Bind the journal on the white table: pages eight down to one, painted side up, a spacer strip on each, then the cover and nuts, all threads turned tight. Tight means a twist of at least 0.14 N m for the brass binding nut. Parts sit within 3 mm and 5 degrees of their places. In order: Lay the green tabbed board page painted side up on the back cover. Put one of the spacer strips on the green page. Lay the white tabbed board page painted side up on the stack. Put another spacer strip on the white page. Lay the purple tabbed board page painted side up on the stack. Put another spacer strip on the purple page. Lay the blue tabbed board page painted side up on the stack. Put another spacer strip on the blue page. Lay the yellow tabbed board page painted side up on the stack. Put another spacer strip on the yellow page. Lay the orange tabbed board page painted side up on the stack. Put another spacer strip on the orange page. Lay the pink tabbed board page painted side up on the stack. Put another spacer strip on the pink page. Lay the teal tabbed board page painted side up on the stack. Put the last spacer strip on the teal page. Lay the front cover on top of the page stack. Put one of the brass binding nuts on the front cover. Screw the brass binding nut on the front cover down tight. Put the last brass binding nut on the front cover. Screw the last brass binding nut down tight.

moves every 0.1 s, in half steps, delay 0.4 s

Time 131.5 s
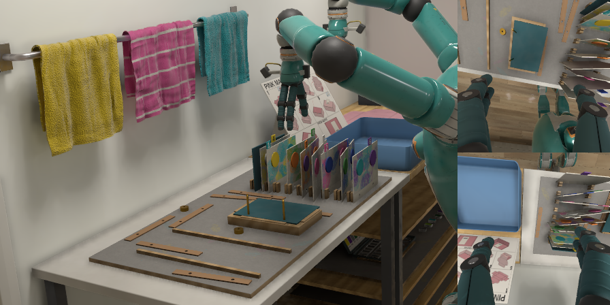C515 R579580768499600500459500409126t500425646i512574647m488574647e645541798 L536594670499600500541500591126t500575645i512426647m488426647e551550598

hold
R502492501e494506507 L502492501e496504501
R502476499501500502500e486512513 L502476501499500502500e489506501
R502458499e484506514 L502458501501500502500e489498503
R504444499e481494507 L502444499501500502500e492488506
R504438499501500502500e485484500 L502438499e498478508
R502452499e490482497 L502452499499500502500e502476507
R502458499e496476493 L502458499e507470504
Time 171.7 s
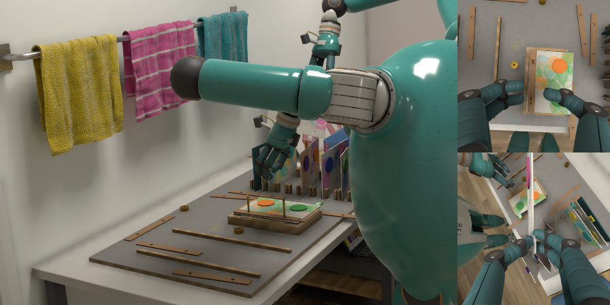C515 R556585713472589463455522587000t500493644i512506646m488506646e645520723 L517626657467592521553500585027t500523630i512479631m488479631e478555602

R488582447439544479500i500480489m500482491
R487584449444538478500e478566527
R490586456450530480500e472572525
R487576459463522485500e472566519
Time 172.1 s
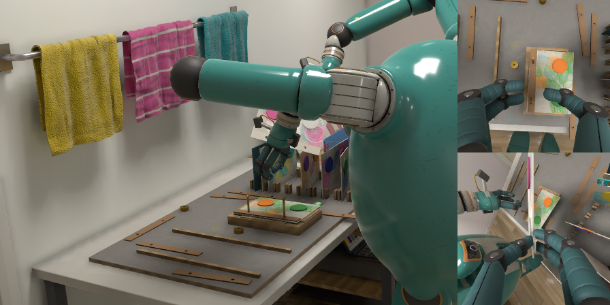C515 R553598701462573443493560580000t500493644i512506646m488505646e645527727 L517626657467592521553500585027t500523630i512479631m488479631e478555602

R480552459
R476530460
R477524462500500500500
R483516470
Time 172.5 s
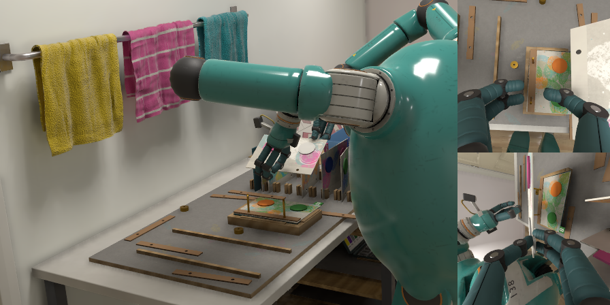C515 R550616690455553428523585548000t500493644i512506646m488506646e640542733 L517626657467592521553500585027t500523630i512479631m488479631e478555602

R489510480 L500500500
R494506490
hold
hold
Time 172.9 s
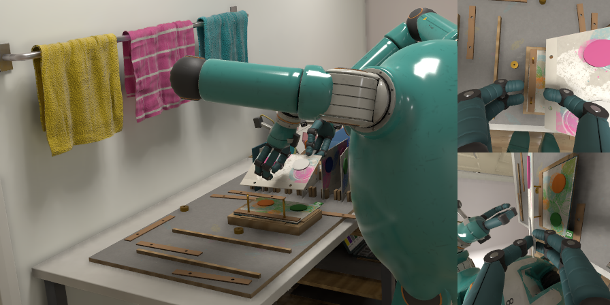C515 R545623681454551427525586544000t500493644i512506646m488506646e632550734 L517626657467592521553500585027t500523630i512479631m488479631e478555602

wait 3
R496500493501500502500
R494502486501502504500
R491504479501502504500
R489506478503502505500
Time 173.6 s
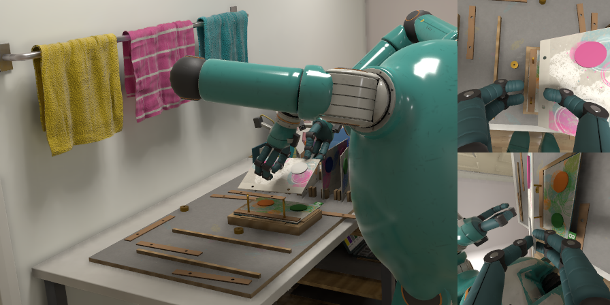C515 R544624680454551427525586544000t500493644i512506646m488506646e631551734 L517626657467592521553500585027t500523630i512479631m488479631e478555602

R491508481
R493508488
R497508495
R498510499
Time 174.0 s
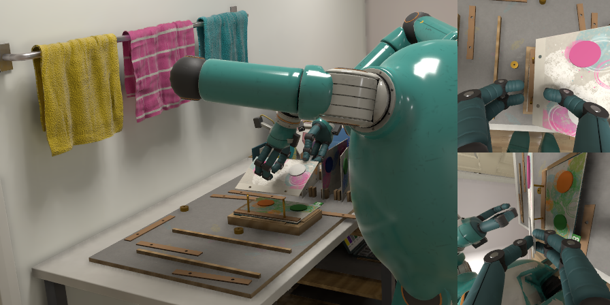C515 R542624677452550428523586545000t500493644i512506646m488506646e631552735 L517626657467592521553500585027t500523630i512479631m488479631e478555602

R500512500
R500512500
R500512500
R500512500
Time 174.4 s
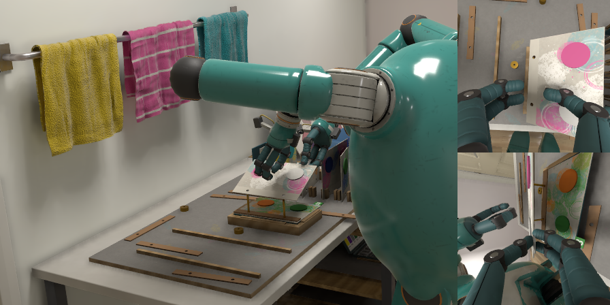C515 R541626675451550429523586545000t500493644i512506646m488506646e629554735 L517626657467592521553500585027t500523630i512479631m488479631e478555602

R501512498
R500510500
hold
R500500500
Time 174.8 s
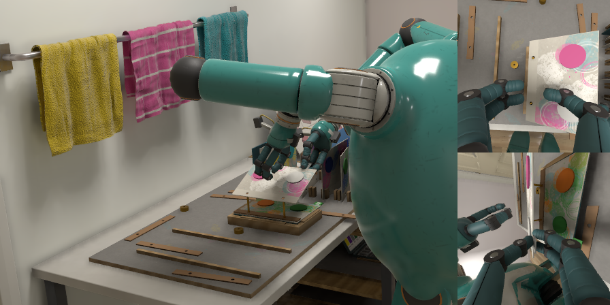C515 R541629675451550429522586545000t500493644i512506646m488506646e628556735 L517626657467592521553500585027t500523630i512479631m488479631e478555602

hold
hold
hold
R500502500508500494500t500511495i500489495m500491496
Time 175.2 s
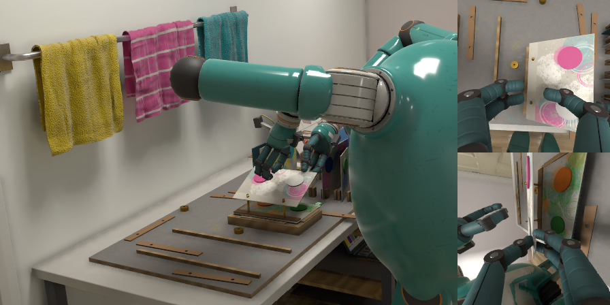C515 R541630674451550429523586545000t500493644i512506646m488506646e628558735 L517626657467592521553500585027t500523630i512479631m488479631e478555602

R499506498520500487500t500500499i500499500m500499500
R497512495531500480500t500499500i500501500m500501500
R498520493536500475500t500498500i500503500m500503500e412398450
R499528498536500477500t500497500i500504500m500504500
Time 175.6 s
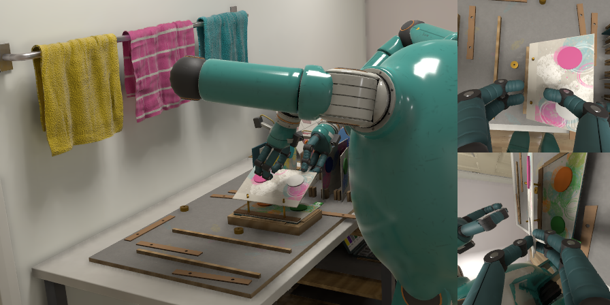C515 R541631674452551429523586546000t500493644i512506646m488506646e628557735 L517626657467592521553500585027t500523630i512479631m488479631e478555602

R501534502530500481500t500492500i500509499m500509499
R501534502525500484500t500485500i500515499m500515500
R500534500522500488500t500488500i500512499m500513500
R500532500518500488500i500508500
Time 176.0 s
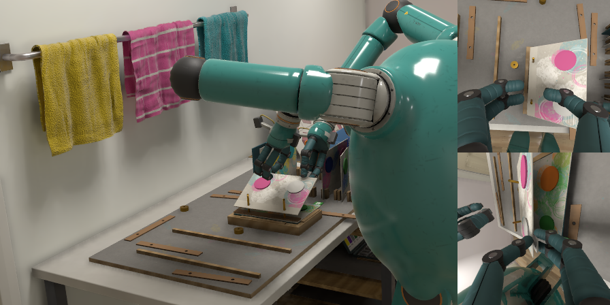C515 R541634674461572443535569564002t500490645i512509647m488508647e616542729 L517626657467592521553500585027t500523630i512479631m488479631e478555602

R502528501515500492500m500503500
R503520503510500494500
R505514504505500495500
R504506507
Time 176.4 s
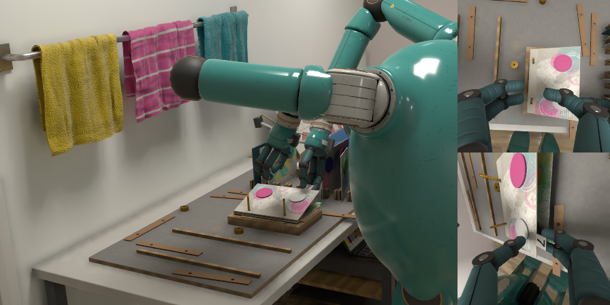C515 R542643675470586459542550575029t500477645i512523646m488522646e598531716 L517626657467592521553500585027t500523630i512479631m488479631e478555602

R506502510
R509500513
R509496511
R505478505502498501500
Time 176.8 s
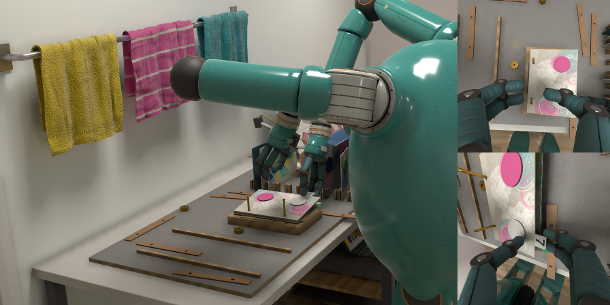C515 R542646676473589463544545578030t500476645i512523646m488523646e594531713 L517626657467592521553500585027t500523630i512479631m488479631e478555602

R501454502504496499500
R498424499511488499500
R499404498518480497500
R499402498522476496500
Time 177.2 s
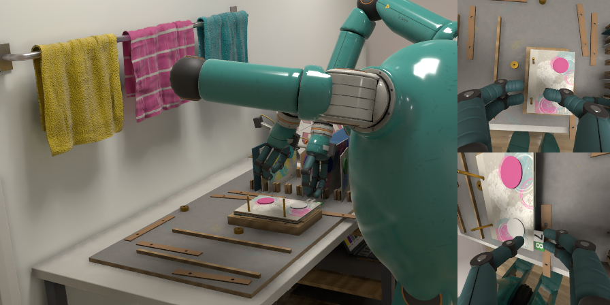C515 R544646678473589463544545578030t500476645i512523646m488523646e596531714 L517626658467592521553500585027t500523630i512479631m488479631e478555602

R499412498522474496500e510420420
R499434498516480496500
R498458499509488496500
R498482501505494497500
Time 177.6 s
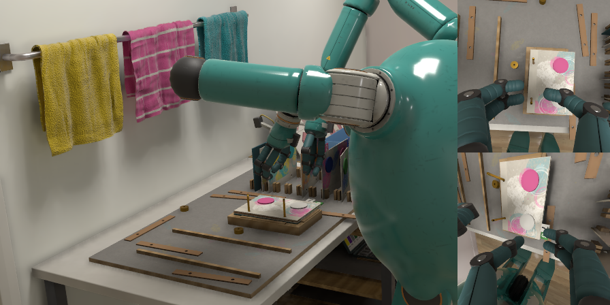C515 R544629678478593470535537586030t500476645i512523646m488523646e599516706 L517626657467592521553500585027t500523630i512479631m488479631e478555602

hold
R500500500
hold
R502500501500498500500t500503500i500497500m500496500 L502500501
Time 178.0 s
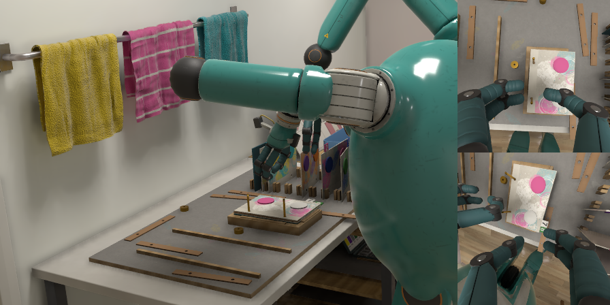C515 R544616678483596477525526593030t500476645i512523646m488523646e601503693 L517626657467592521553500585027t500523630i512479631m488479631e478555602

R512500508503490503500t500510500i500489500m500490500 L512506503499500498500
R526500518509478505500t500505499i500496499m500496499 L527516508496500493500
R551498533517456507500t500501500i500498500m500498500e547494532 L551530517493498488500
R572498547523438506500t500503501i500496500m500496500e572498555 L572540524490498483500
R586498557526426505500t500502501i500497501m500497501e588504564 L587548529487498480500
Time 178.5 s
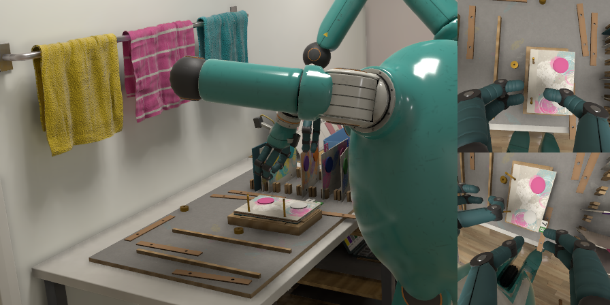C515 R544616679484596478523526594028t500477645i512522646m488521646e602502693 L517626658467592521553500585027t500523630i512479631m488479631e478555603

R591498561528420504500t500503500i500496500m500496500e598512565 L593552530488498478500
R591494561528418504500t500505498i500497499m500496499e613522565 L593548532488496478500
R589498560527420499500t500514494i500490496m500490496e616542568 L592552528488496478500
R578498555524430496500t500502499i500498499m500498499e610552560 L580546525489498480500
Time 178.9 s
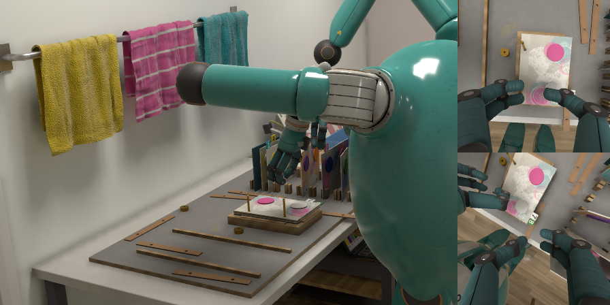C515 R554616685486598484494515599019t500481645i512518646m488517646e611502699 L527632660475595516552499585027t500523630i512479631m488479631e481560611

R566498548520440495500t500506498i500494498m500494498e597554546 L567538521492498483500
R547498534516458496500t500493503i500504502m500504502e572546531 L545526517495498488500e529522523
R528500520509474496500t500501500i500499500m500499500e545534519 L526516510496500493500e520510512
R512498510t500495503i500504502m500505502 L511506505499500498500e510504503
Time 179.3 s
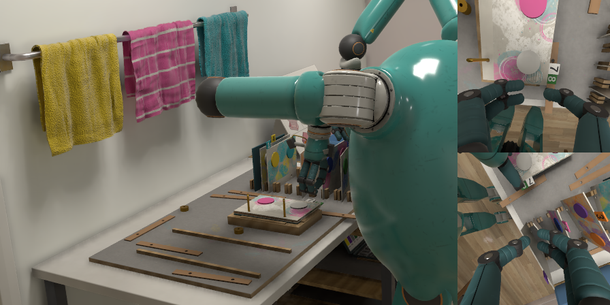C515 R574615698490599496439497579007t500488644i512512645m488511646e634507713 L548643667490599506550500587027t500523630i512479631m488479631e490571626

hold
R500500500500500500500 L498500499
hold
hold
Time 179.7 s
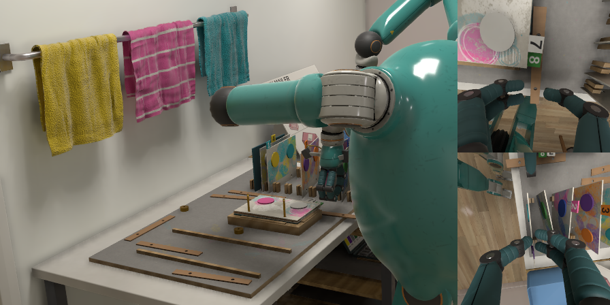C515 R585614706492600504416491554004t500489644i512510645m488509645e651517720 L559649670499600500549500587027t500523630i512479631m488479631e496577631

hold
L500510500
L502522501
L504538499
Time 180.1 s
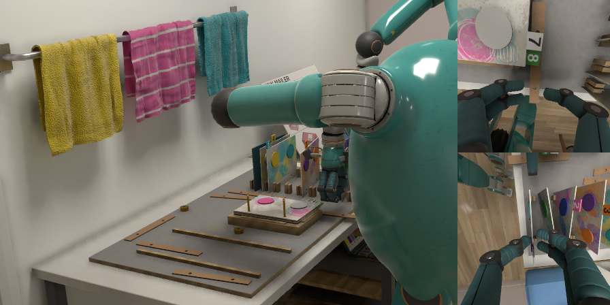C515 R585615707492600504415491552009t500486645i512512646m488513646e652518721 L559650670500600500549500587027t500523630i512479631m488479631e497578631

L504546499
L502540499
L500526500
L500516500
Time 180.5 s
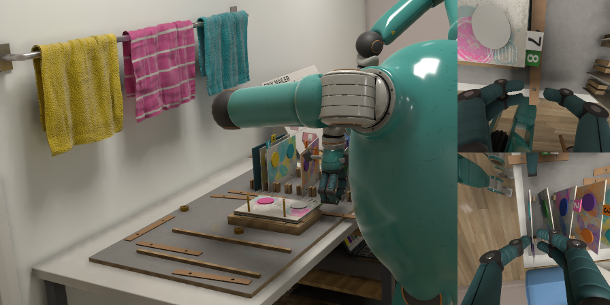C515 R585615706492600504415491552009t500486645i512513646m488513646e651518721 L560652670500600500549500587027t500523630i512479631m488479631e497579631

L500508500
hold
hold
hold
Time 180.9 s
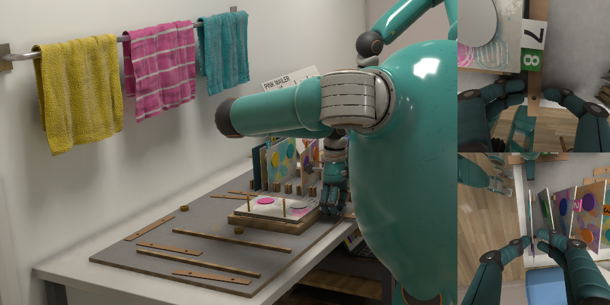C515 R585615706492600504415491552009t500486645i512513646m488513646e651518721 L560660670500600500549500587027t500523630i512479631m488479631e498584631

L500502500
hold
L500502500
hold
L500504500
hold
hold
Lt500494500i500505500m500505500
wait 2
Lt500497500i500505500m500505500
Lt500498500i500505500m500505500
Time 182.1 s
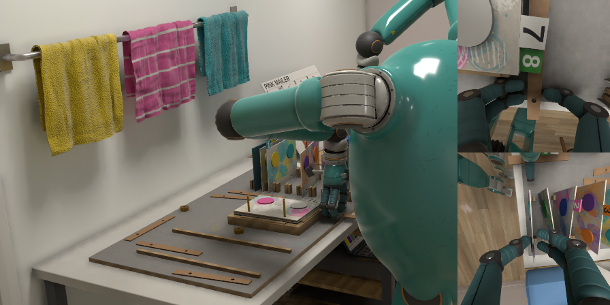C515 R585615706492600504415491552009t500486645i512513646m488513646e651518721 L560661670500600500549500587027t500523629i512478631m488479631e498585631

Lt500498500i500505500m500505500
Lt500501500i500501500m500501500
Lt500499499i500501499m500501499
L502502501500502500500i500501498
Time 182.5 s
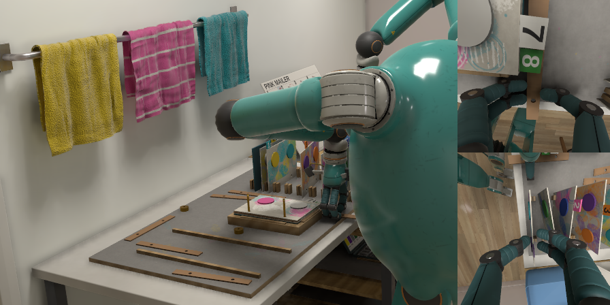C515 R585615706492600504415491552009t500486645i512513646m488513646e651518721 L560661670500600500549500587016t500517629i512484631m488485631e498585631

L504498501500506500500t500497499i500503499m500503499
L512496503500514500500
L524496505500526500500
L527496506500532500500t500496498i500503499m500503499
L522498504500526500500t500495498i500504499m500504499
L512492501500516500500m500504498
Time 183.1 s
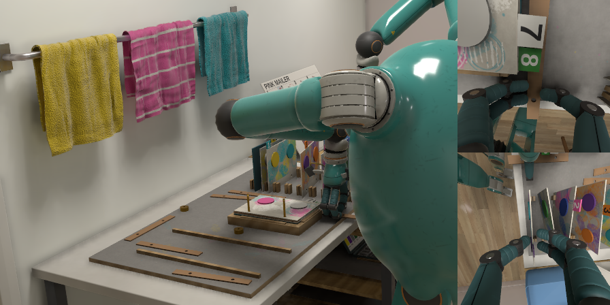C515 R585615706492600504415491553009t500486645i512513646m488513646e651518721 L561661670500600500553500585015t500517629i512485630m488485630e499585632

L504478499t500494497i500504498m500505498
L494458498i500505498
L483438495501498498500
L460432489500496500500
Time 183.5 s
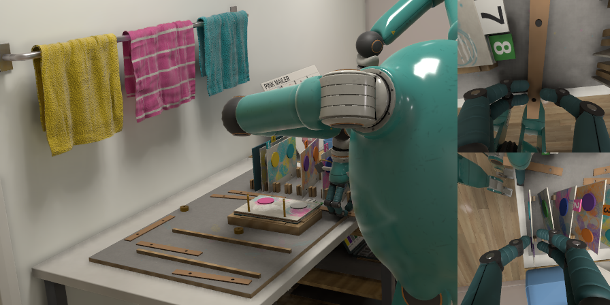C515 R585615706492600504415491553009t500486645i512513646m488513646e652518721 L566660671500600500567500574015t500517629i512485631m488485631e502584635

L433440479498492499500
L416452472498490499500
L405458469500490500500
L401466468500490500500
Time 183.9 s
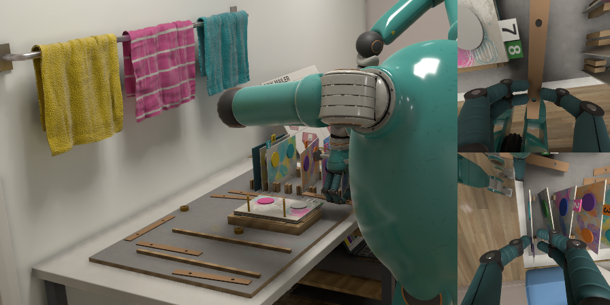C515 R585615707492600504415491552009t500486645i512513646m488513646e652518721 L562648670500600501568500574015t500517630i512486631m488486631e498576633

L399476467498490499500
L399484467498490499500
L397492469500490500500
L402500470500490500500
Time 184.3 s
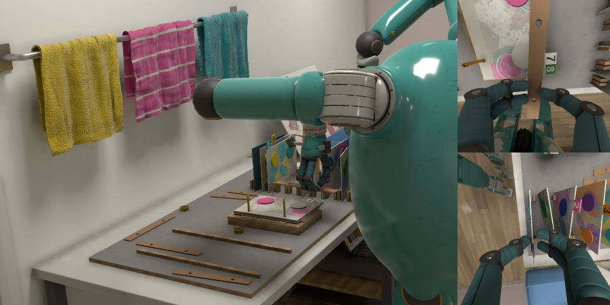C515 R585615706492600504415491552009t500486645i512513646m488513646e652518721 L542639664500600501562499579015t500517630i512486631m488486631e484569617

L416502474500492500500
L437502480500494500500
R500500500 L460500487499496502500
L479500494
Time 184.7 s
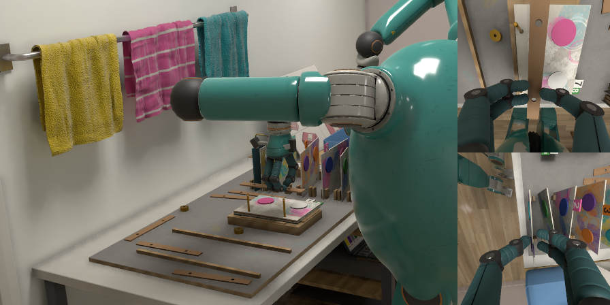C515 R585615706492600504415491552009t500486645i512513646m488513646e652518721 L522637657500600500557499582015t500517630i512486631m488486631e477566601

L490500497
hold
hold
hold
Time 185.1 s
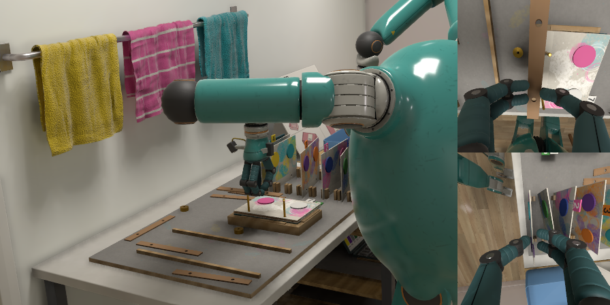C515 R585615706492600504415491553009t500486645i512513646m488513646e651518721 L510637654500600500553500585015t500517630i512486631m488486631e474564589

hold
R504502507 L506502502
R512504518e523522508 L512502501
R522506533e542538514 L521504500e501496511
R527510543e548548514 L529504500
R525514538e539538509 L534506499
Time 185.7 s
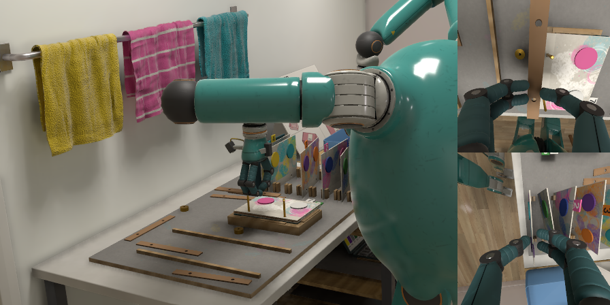C515 R585615707492600504415491552009t500486645i512513646m488513646e652518721 L510637653500600500553500585015t500517630i512486631m488486631e474565589

R518522526502500499500e524528509 L534508499500498500500
R509524513e506526510 L529506500
R503530505 L525508499
R499532502 L517510499500500500500
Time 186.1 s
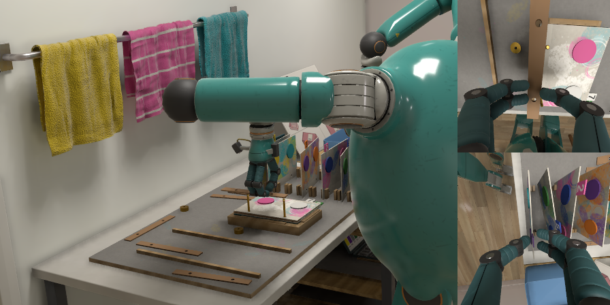C515 R590617714492600504415492553009t500486645i512513646m488513646e659525723 L515638653500600500553500585015t500517630i512486631m488486631e474564591

R500528500 L508510500
R501520498 L502512501
R501512498 L500510500
L500508500
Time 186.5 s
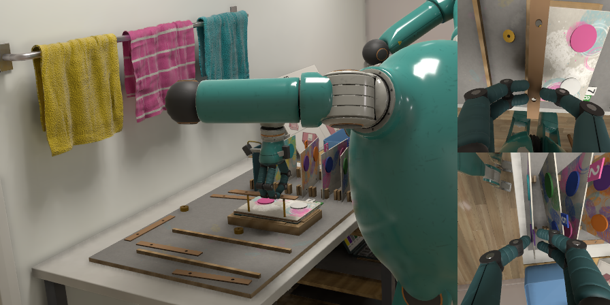C515 R591622716493600505415491552009t500486645i512513646m488513646e662530725 L520639653500600500553500585015t500517630i512486631m488486631e475566595

L500506500
hold
hold
hold
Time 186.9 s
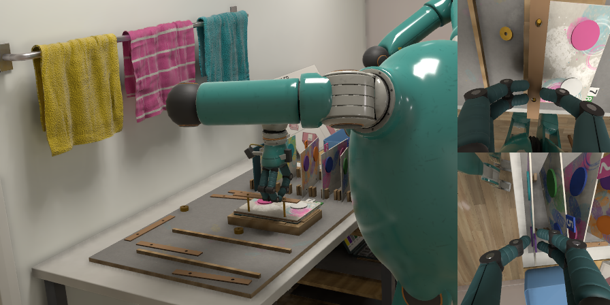C515 R591626716493600505415491552009t500486645i512513646m488513646e660532727 L521642653499600501553500585015t500517630i512486631m488486631e475568596

L500506500
L500514500
L501524498
L501532498
L502534501
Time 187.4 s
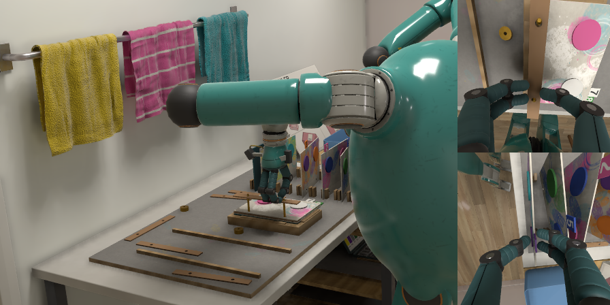C515 R591626716493600505415491552009t500486645i512513646m488513646e660532727 L521642653499600501553500585015t500517630i512486631m488486631e475568596

L502532501
L501522498
L501512498
hold
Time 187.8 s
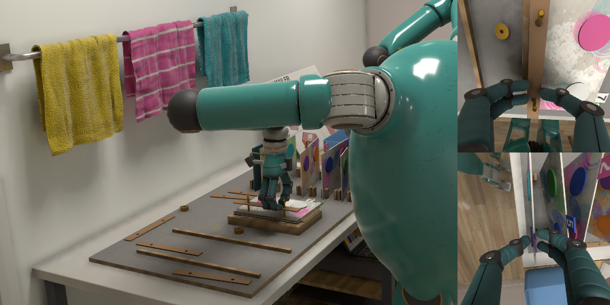C515 R591626716493600505415491552009t500486645i512513646m488513646e660532727 L521648653499600500552500585015t500517630i512486631m488486631e475571596

hold
hold
Rt500505500i500496500m500496500 Lt500497499i500502499m500503499
Lt500501500i500501500m500501500
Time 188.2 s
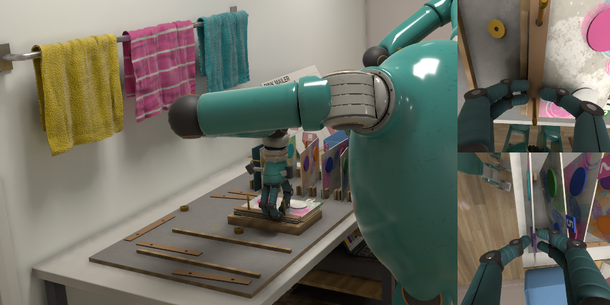C515 R591626716493600505415491552009t500486645i512513646m488513646e660532727 L521652653499600501552500585015t500517630i512486631m488486631e476574597

Rt500505500i500496500m500495500 Lt500502500i500498500m500498500
Rt500505500i500495500m500495500 Lt500503500i500497500m500497500
Rt500504500m500495500 Lt500504500i500495500m500495500
Rt500501500i500499500m500499500 Lt500504500i500494500m500494500
Rt500510495i500494497m500493497
